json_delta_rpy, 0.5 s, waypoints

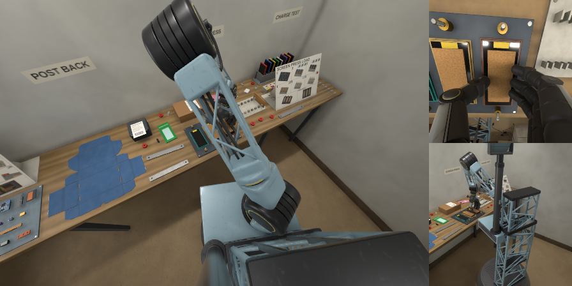R 615 36 45, 2 -3 -100, 36 -93 4, 41, tips 0 -34 176, 30 30 178, 0 31 178, -30 31 178. Base. Camera 8 194 805, 52 -7 -85, -14 -99 0

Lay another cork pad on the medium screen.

{"arm": {"position": {"x": -0.3, "y": 0.2, "z": -0.7}, "rotation": {"roll": -0.5, "pitch": 0.0, "yaw": -0.5}, "grip": 0.22, "thumb": {"thumb_x": 0.0, "thumb_y": 4.4, "thumb_z": -1.0}, "index": {"index_x": 0.0, "index_y": -3.5, "index_z": -1.0}, "middle": {"middle_x": 0.0, "middle_y": -3.2, "middle_z": -1.0}, "ring": {"ring_x": 0.0, "ring_y": -3.5, "ring_z": -1.0}}, "base": {"forward": -0.2, "left": 0.0, "turn_left": -0.1}}
